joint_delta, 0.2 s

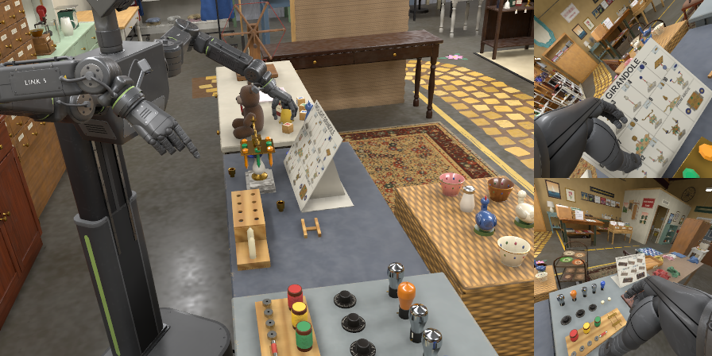R joints 3 112 9 111 100 -49 64, 502 -361 566, 21 44 -87, 90 -44 0, 53, tips 12 -5 104, 12 84 105, 5 37 62, -8 34 55, -18 33 50. L joints 81 117 -109 111 69 -27 23, 310 564 266, 0 0 -100, -96 -29 0, 49, tips 12 -8 105, 20 -70 106, 6 -69 105, -8 -34 55, -18 -33 50. Torso joints 869. Base. Camera 1051 -1113 961, -39 80 -46, 91 41 -7

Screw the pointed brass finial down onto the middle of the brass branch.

R500501501501500500502501t500500500i499499500m500500499l500500499 L500500500498503501498500t500500500i500500500m500500500l500500500 B475554499
